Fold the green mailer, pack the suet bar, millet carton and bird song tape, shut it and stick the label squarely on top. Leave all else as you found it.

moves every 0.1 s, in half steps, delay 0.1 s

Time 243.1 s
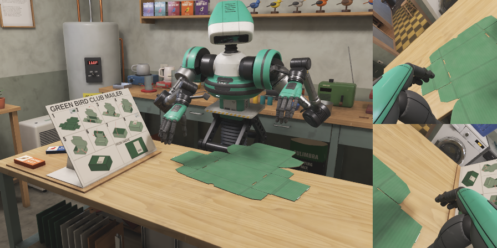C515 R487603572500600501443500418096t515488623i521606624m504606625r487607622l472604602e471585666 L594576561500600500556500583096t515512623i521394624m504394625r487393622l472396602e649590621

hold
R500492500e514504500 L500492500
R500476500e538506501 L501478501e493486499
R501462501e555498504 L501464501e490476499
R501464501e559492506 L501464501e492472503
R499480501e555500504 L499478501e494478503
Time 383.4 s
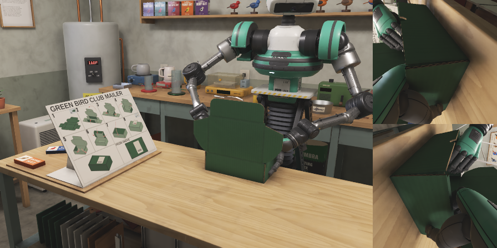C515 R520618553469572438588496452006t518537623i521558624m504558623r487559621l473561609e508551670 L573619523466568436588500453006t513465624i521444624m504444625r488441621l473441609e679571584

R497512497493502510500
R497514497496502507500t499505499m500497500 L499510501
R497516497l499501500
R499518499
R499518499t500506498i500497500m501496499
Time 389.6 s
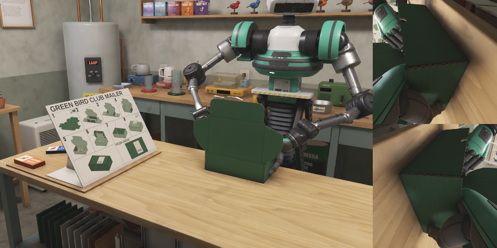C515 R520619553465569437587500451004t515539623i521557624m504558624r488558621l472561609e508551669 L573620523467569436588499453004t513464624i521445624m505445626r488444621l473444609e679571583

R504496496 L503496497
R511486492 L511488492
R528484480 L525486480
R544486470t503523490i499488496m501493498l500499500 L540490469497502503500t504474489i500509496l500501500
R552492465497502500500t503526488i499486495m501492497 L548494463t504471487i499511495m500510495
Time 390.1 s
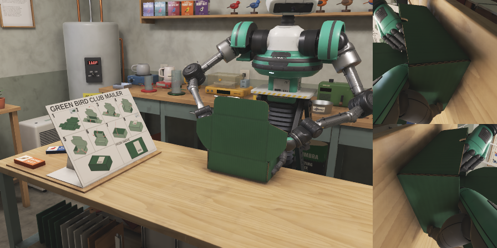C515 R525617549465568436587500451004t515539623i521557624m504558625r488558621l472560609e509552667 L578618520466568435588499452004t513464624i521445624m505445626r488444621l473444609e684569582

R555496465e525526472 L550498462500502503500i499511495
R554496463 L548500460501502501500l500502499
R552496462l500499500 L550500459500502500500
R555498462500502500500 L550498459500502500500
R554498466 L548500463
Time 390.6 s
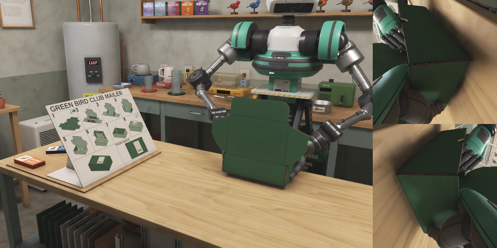C515 R538617539464568436587500450004t515538623i521557625m505558625r488558621l472559609e518560659 L591617509464568436587499451004t513464624i520445624m504445626r488444621l473445609e690563578

R534498477 L531500477
L511500492
R501500501
hold
Ll500500501
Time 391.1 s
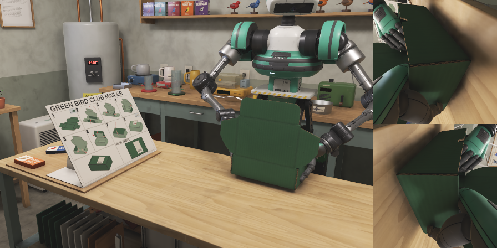C515 R543616537463568437587500450004t515538623i521557625m505557625r488558621l472559609e521562657 L595617506464568436587500451004t513464624i520445624m504445626r488444621l473445609e691563578

B500499500
B501493500
Ll500503499 B503481501
R496500501499500499500 B505467502
B507455502
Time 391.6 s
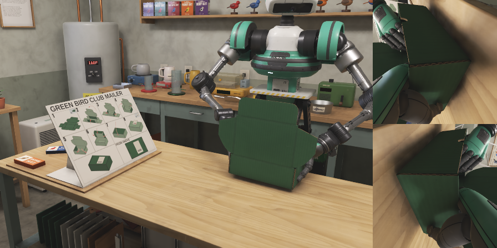C515 R538616539463568437587501450004t515538623i521557625m505558625r488558621l472559609e514562659 L590617508463567436587500451004t513464624i520445624m504445626r488444621l472445609e685563581

B508446502
L493498504 B509441502
B509439502
B509440502
B509445503
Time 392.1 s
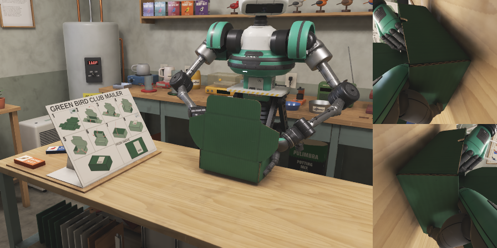C515 R509616551464568436587500451004t515538623i521557625m505557625r488558621l472559609e486562671 L562617521465568435587499451004t513464624i520445624m504445626r488444621l472445609e657563594

Lt503471487l501501499 B508453502
B506464501
B503476501
hold
hold
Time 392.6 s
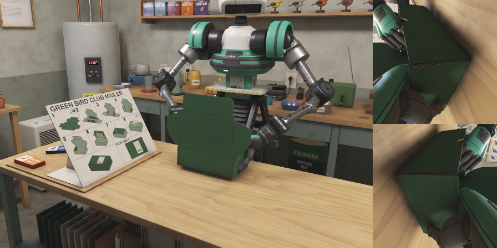C515 R493617557465568436587499451004t515538623i521557625m505557625r488558621l472559609e470562677 L546617528465568435588499452004t513464624i520445624m504445626r488444621l473445609e642563601

hold
hold
hold
hold
hold
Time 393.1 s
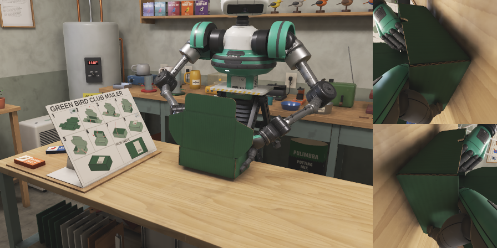C515 R494616557464568436587500451004t515538623i521557625m505557625r488558621l472559609e471562676 L547617527465568435588500452004t513464624i520445624m504445626r488444621l473445609e643563601

hold
R504498499
hold
hold
R501506501 L501506501
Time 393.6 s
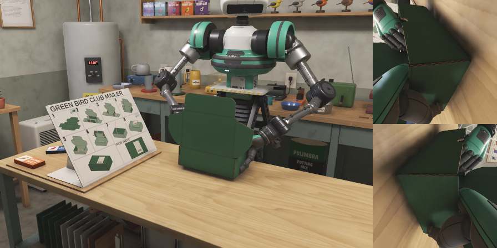C515 R495616557464568436587500451004t515538623i521557625m505557625r488558621l472559609e471562676 L547617527465568435588500452004t513464624i520445624m504445626r488444621l473445609e643563601

R504514499 L504512501t503471487r500501500l500501500
R507518499t503526488i499486494m500492496l501499500 L506516500
R507514499 L507516499
R507510499 L506514500
hold
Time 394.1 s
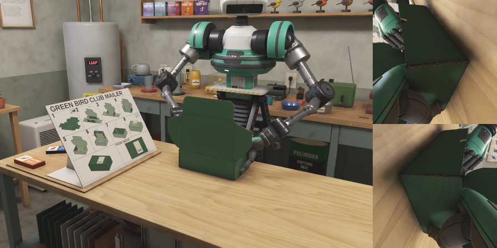C515 R495619556465568436587499451004t515538623i520557625m504557625r488558621l473558609e472563675 L548619527465568436588500453004t512464624i520445623m504445626r488443621l472444609e642563601

L504512501499502501500
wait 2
R503502500t502520492i500490496m500494497r500499500 L503508500t502478491i500508496m500507496
Rt501507498i500496499m500498499 Lt500492498i500503499m500503499r500501500l500501500
R503500500t500499500i500501500m500501500r500501500l500501500 L503506500t500501500i500499500m500499500r500499500l500499500
R503498500t500499500l500502500 L504504501t500501500i500499500r500498500l500498500
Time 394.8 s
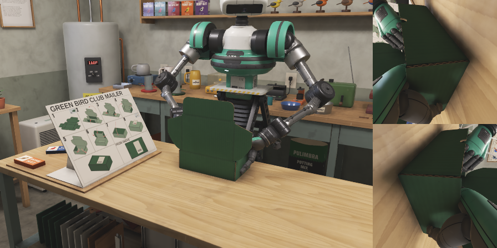C515 R495619556465569437587499451005t515537624i521557625m504558625r488558621l473558609e472563675 L548619527466569436588500452006t512465624i520445624m504444626r488443621l472444610e642563601

Rt500499499i500502500m500502500r500503500l500503500 Lt500501500i500498500m500498500r500497500l500498500
R500496500t500499499i500503500m500503500r500503500l500503500 L503502500t500502500i500498500m500498500r500497500l500497500
R500490500t500495500i500506500m500506500r500506500l500507500 L503496503t500505500i500494501m500493500r500494500l500493500
R500484503499500501500t500487500i500512500m500511500r500511500l500512500 L504488504t502511500i500487502m500488500r500489500l500490500
R503474506t500484501i500516500m500515500r500511500l499515500 L506476506t502511500i500486501m500487500r500489500l499487500
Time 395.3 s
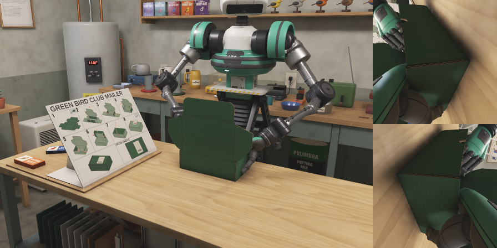C515 R496618556464568436587500451016t515532623i521563625m504563625r488564621l473565609e472563676 L549618527465568436588500452016t512469624i520439624m504438626r488437621l472438610e643563601

R504466510t500482501i500518501m500517501r500513501l500514500 L506466508r500492500l500490500
R507456513t500482501i500518501m500518501r500515501l500517500e487494513 L507456513t501503500i501497500l500493500
R507448513i500511500m500512500r500515500e484490513 L508448514
R508442514 L510442513
R508446514l500502499 L510446513
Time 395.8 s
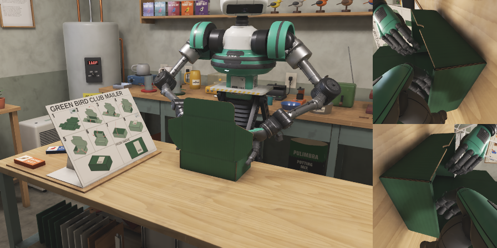C515 R497607559464567435587500451065t515507625i521587626m504587626r488586622l473590609e469562680 L550608530465568435588500452037t515479624i521428625m504427626r488427621l472425610e650557601

R504466510m500501500 L506464508
hold
R499498499
Rl499503499
hold
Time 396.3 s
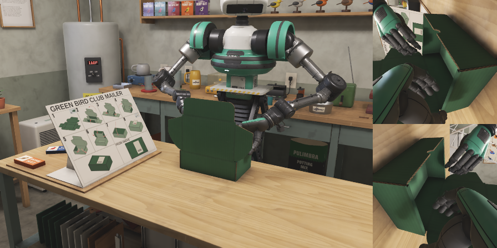C515 R498601561464568436587500451067t515506625i521588625m504588625r488588622l473587610e469561681 L551602531464568435588500452036t515479624i521428625m504427626r488427621l472425610e653555600

hold
R500498503 L501498501
R500496503
L503500500
hold
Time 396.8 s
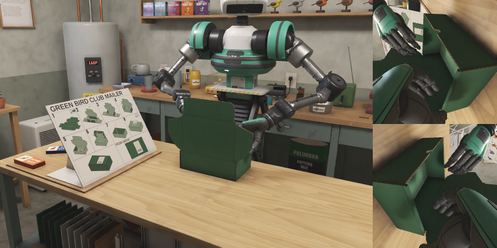C515 R498601561464568436587500451067t515506625i521588625m504588625r488588622l473588610e468561681 L551601532464568435588500452036t515479624i521428625m504427626r488427621l472425610e653555600

hold
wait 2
R501496499499498499500
R507490499497496497500
R513484496496494496500
R518476493494494492500
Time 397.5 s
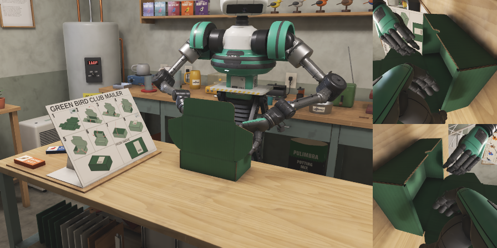C515 R499599561466567434588498453067t515506625i521588625m504588625r488589622l473588610e468561681 L552602531464568435588500452036t515479624i521428625m504427626r488427621l472425610e653555600

R523468492492492489500
R527460493487490487500
R528454492484488484500
R531444489483488480500
R531436489482490479500
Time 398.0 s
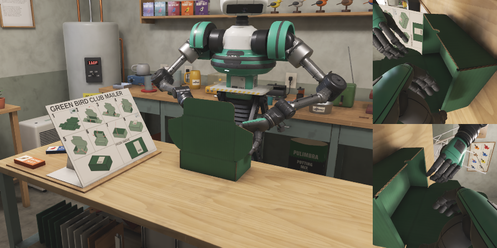C515 R506589558480563425591483461067t515506625i521588625m504588625r488589622l473588610e466558680 L552602532464568435588500452036t515479624i521428625m504427626r488427621l472425610e653555600

R528428489479490479500e484480493
R524420490477492477500e482476493
R518414490477496475500e483476494
R513410490476500473500e484478496
R503406489476504473500e483476494
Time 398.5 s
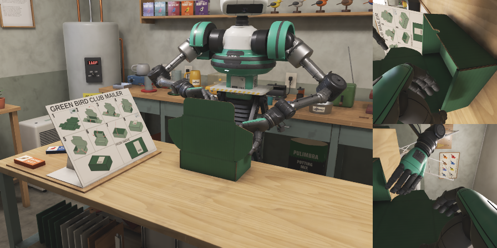C515 R513569554497549413587458473067t515506625i521588625m504588625r488589622l473588610e462553679 L552601531464568435588500452036t515479624i521428625m504427626r488427621l472425610e653555600

R494408489477508472500e484478496
R486410489480512472500e484476496
R475416489483516472500e486476497
R466424491489520472500e486476497
R458436491496526473500e484476499
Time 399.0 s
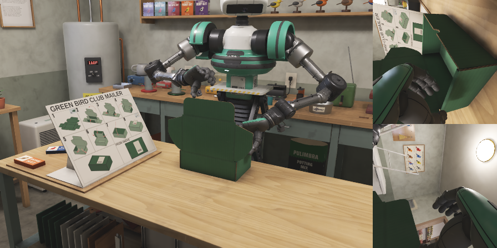C515 R510545551497533406570433475067t515506625i521588625m504588625r488589622l473588610e458546678 L552602531464568435588500452036t515479624i521428625m504427626r488427621l472425610e653555600

R449450491501530476500e484474499
R448466493507530479500e486472500
R445482496513530482500e487472501 L500498500
R445496501521530484500e487472501
R450514507528530486500e487472501
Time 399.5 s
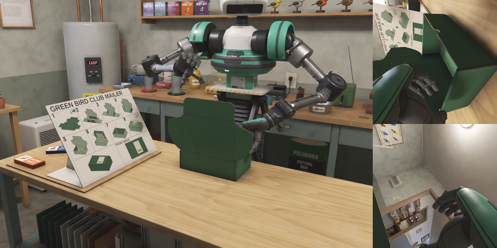C515 R495535549480540411547424455067t515506625i521588625m504588625r488589622l473588610e454539678 L552601531464568435588500452036t515479624i521428625m504427626r488427621l472425610e653555600

R458526514534528489500e487472501
R462534521538524490500e489472503
R472542531542518492500e489476506
R480546537545514492500e490478507
R489546542544508490500e493480504
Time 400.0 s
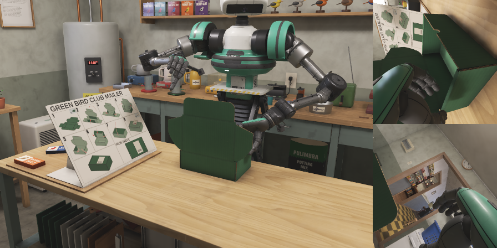C515 R485545555467568434527440425067t515506625i521588625m504588625r488589622l473588610e451533679 L552602532464568435588500452036t515479624i521428625m504427626r488427621l472425610e653555600

R497540545544504487500e493486507
R504540547542502486500e494492506
R513534550540498486500e497492506
R517528551538494487500e496492507
R520522551535492487500e497492506
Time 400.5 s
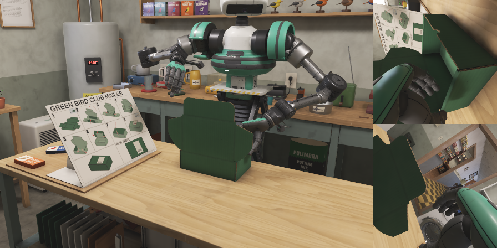C515 R486556569475590465521469407067t515506625i521588625m504588625r488589622l473588610e449530681 L552601531464568435588500452036t515479624i521428625m504427626r488427621l472425610e653555600

R521520550533490487500e497494506
R521512547528490489500e497494506
R520510542524490490500
R520506537523490492500
R517504531518490493500
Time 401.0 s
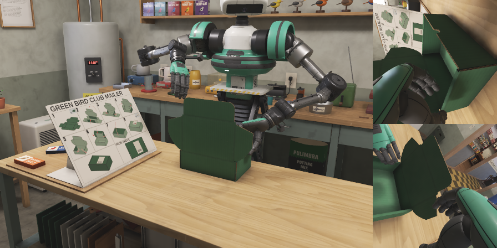C515 R492560582487598488527492404067t515506625i521588625m504588625r488589622l473588610e449528683 L552602532464568435588500452036t515479624i521428625m504427626r488427621l472425610e653555600

R514502525514492494500
R511502520510494496500
R507500513507496496500
hold
hold
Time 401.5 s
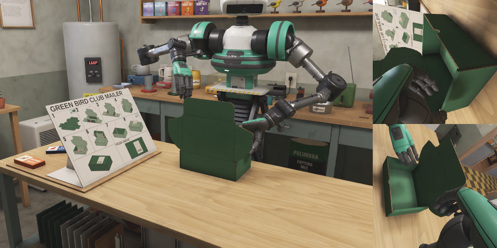C515 R495561587492600497533500405067t515506625i521588625m504588625r488589622l473588610e448528683 L552601532464568435588500452036t515479624i521428625m504427626r488427621l472425610e653555600

R499498499497498503500 L503496500503496500500
R493496493483492520500 L516478496518480496500
R487494484467484535500 L530458490537460492500
R484492482460480542500 L535448487545448492500
R482492482460480545500 L537448486547446490500
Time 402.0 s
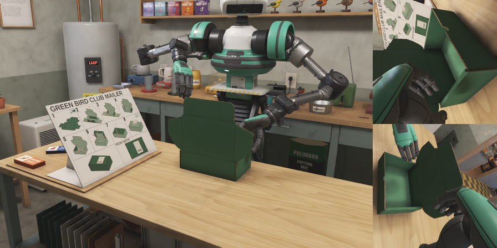C515 R492560585476595481541492409067t515506625i521588625m504588625r488589622l473588610e448528686 L556596530479579442595504470036t515479624i521428625m504427626r488427621l472425610e655550598

R476490487463484540500 L534452486545452492500
R469486494467490532500 L531456483541456493500
R458478506475498523500 L525464486534464494500
R446470517482506513500 L521470487528474497500
R436460530489516500500 L516478490523484500500
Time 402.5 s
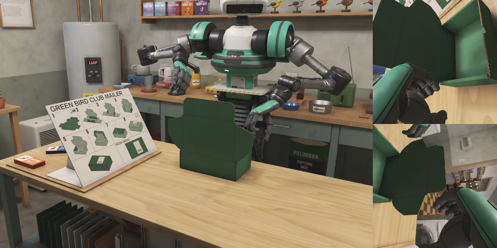C515 R483555582453575454552482417067t515506625i521588625m504588625r488589622l473588610e447528696 L565586528501596470600502510036t515479624i521428625m504427626r488427621l472425610e654546593

R428454541494522492500 L511482492516490501500
R421450548500528483500 L507486493511496503500
R417452552501530479500 L506488494511498503500
R414458555504532476500 L504490493508500503500
R412466556504532476500 L506490492508500503500
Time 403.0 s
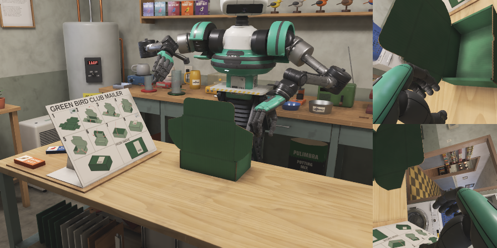C515 R463543594453580462530474408067t515506625i521588625m504588625r488589622l473588610e446518714 L568582526501599484599502516036t515479624i521428625m504427626r488427621l472425610e652546592

R409474556506532475500 L506488492508500503500
R408482558507534473500 L506488492510500504500
R405490561509534472500 L506490492510498504500
R404496559509534472500 L504490493508498503500
R404504559511534472500 L504490493508500503500
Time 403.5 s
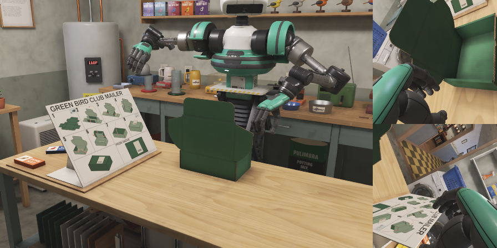C515 R440539611465591479495476403067t515506625i521588625m504588625r488589622l473588610e451510729 L569579525497600492598504517036t515479624i521428625m504427626r488427621l472425610e650545590

R407512559514534472500 L507490493508500503500
R409522556514534472500 L506490492510500504500
R412532554517534472500 L506490492511500503500
R415544554521534470500 L504490493511500503500
R418554551524534470500 L506490492508498503500
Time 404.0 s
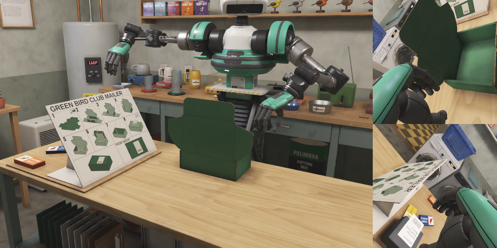C515 R417544627488599499461494408067t515506625i521588625m504588625r488589622l473588610e451509730 L570577523494600501598506518036t515479624i521428625m504427626r488427621l472425610e648545588

R419562549525534469500 L506490492508498503500
R428562547524530470500 L507490493508500503500
R456540530516520482500
R483514511
hold
